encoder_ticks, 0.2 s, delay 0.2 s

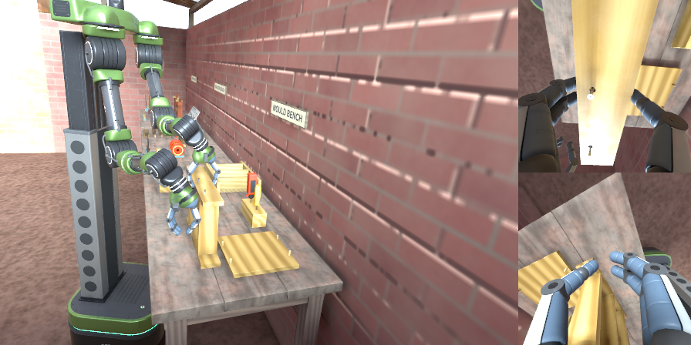R joints 46 12 94 29 -78 133, 468 -546 203, 0 -1 -100, -100 -5 0, 16, tips 0 -17 145, 12 16 147, -12 16 147. L joints -58 41 60 -40 -92 -104, 477 -275 272, 0 1 -100, 92 38 1, 68, tips 0 43 145, 12 -42 146, -12 -42 146. Torso joints 748. Base. Camera 720 -1508 745, -2 95 -31, 100 5 8
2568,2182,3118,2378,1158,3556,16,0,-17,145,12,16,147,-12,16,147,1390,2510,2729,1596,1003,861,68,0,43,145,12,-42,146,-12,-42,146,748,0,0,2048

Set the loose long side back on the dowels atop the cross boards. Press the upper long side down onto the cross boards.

2569,2180,3122,2378,1157,3556,16,0,-17,145,12,16,147,-12,16,147,1389,2509,2740,1595,996,857,53,0,6,136,12,-11,139,-12,-11,141,749,0,0,2048
